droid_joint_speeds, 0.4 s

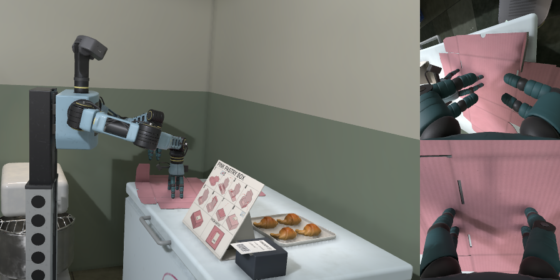R joints 79 26 -98 89 80 -77 -27, 473 -75 14, 0 0 -100, -3 100 0, 112, tips 19 -66 131, 19 66 131, -19 66 131, -19 -66 131. L joints 42 47 -46 123 80 -86 -27, 387 85 121, -1 -46 -89, -3 89 -46, 37, tips 19 27 111, 19 -26 111, -19 -26 111, -19 26 111. Torso joints 737. Base. Camera 217 -2079 612, 19 97 -17, 98 -18 6

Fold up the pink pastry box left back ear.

[0.00, 0.00, 0.00, 0.01, 0.00, 0.00, 0.00, 0.09, 0.000, 0.000, 0.000, 0.000, 0.000, 0.000, 0.000, 0.000, 0.000, 0.000, 0.000, 0.000, 0.23, -0.13, -0.01, -0.82, 0.01, -0.11, -0.64, 0.67, 0.000, 0.000, 0.000, 0.000, 0.000, 0.000, 0.000, 0.000, 0.000, 0.000, 0.000, 0.000, 0.000, 0.000, 0.000, 0.000]
